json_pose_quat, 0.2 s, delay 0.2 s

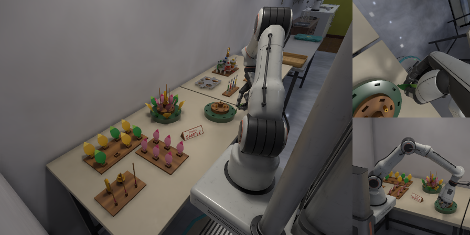R 307 -466 105, 35 41 -84, -91 -8 -41, 0, tips 21 56 176, 34 74 178, 9 76 178, -14 61 79, -31 60 72. Base. Camera -41 508 698, 53 -62 -57, -76 -65 -1
{"arm": {"position": [0.307, -0.466, 0.105], "rotation": [0.280, -0.735, 0.618, -0.002], "gripper": 0.000, "thumb": [0.021, 0.056, 0.176], "index": [0.034, 0.074, 0.178], "middle": [0.009, 0.076, 0.178], "ring": [-0.014, 0.061, 0.079], "little": [-0.031, 0.060, 0.072]}, "base": [0.000, 0.000, 0.000]}

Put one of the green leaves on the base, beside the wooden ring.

{"arm": {"position": [0.308, -0.464, 0.105], "thumb": [0.022, 0.066, 0.173], "index": [0.032, 0.069, 0.176], "middle": [0.008, 0.070, 0.175], "ring": [-0.014, 0.062, 0.079]}}
